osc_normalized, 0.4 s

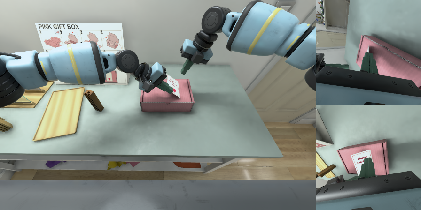R 639 -117 949, 5 32 -95, 0 -95 -32, 0. L 549 -50 920, 4 -74 -67, -5 67 -74, 0. Base. Head 0 53. Camera 194 0 1285, 60 0 -80, 0 -100 0

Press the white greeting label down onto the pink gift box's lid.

[0.010, 0.215, -0.166, 0.107, 0.010, 0.016, 1.00, -0.007, 0.079, -0.135, 0.000, 0.000, 0.000, 0.99, 0.000, 0.000, 0.000, 0.000, 0.000]
